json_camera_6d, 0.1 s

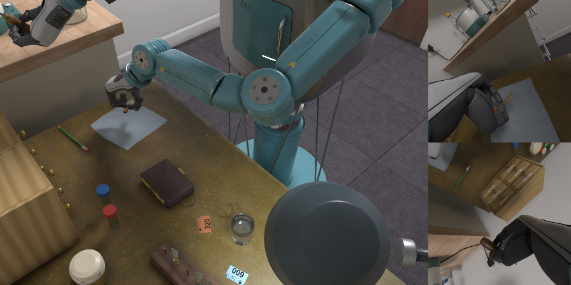R -391 -237 771, -86 -15 49, -25 96 -14, 11, tips 15 31 125, 21 57 126, 5 58 125. L -231 -87 1002, 0 69 72, 96 20 -20, 0, tips 18 -35 107, 19 -53 108, 7 -44 65. Camera 714, -1 -69 -72
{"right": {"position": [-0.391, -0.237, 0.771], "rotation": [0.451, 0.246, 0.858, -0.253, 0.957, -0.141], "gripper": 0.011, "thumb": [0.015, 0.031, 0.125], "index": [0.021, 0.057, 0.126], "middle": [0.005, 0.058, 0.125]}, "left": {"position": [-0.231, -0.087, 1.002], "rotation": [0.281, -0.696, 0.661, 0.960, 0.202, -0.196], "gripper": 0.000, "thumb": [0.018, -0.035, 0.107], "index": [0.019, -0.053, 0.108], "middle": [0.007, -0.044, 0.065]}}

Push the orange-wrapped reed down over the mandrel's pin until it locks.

{"right": {"position": [-0.391, -0.237, 0.771], "rotation": [0.452, 0.246, 0.858, -0.253, 0.957, -0.141], "gripper": 0.000, "thumb": [0.018, 0.048, 0.120], "index": [0.020, 0.044, 0.121], "middle": [0.005, 0.054, 0.124]}, "left": {"position": [-0.230, -0.091, 0.997], "rotation": [0.281, -0.696, 0.661, 0.960, 0.201, -0.197], "gripper": 0.001, "thumb": [0.019, -0.040, 0.105], "index": [0.020, -0.049, 0.106], "middle": [0.007, -0.044, 0.064]}}
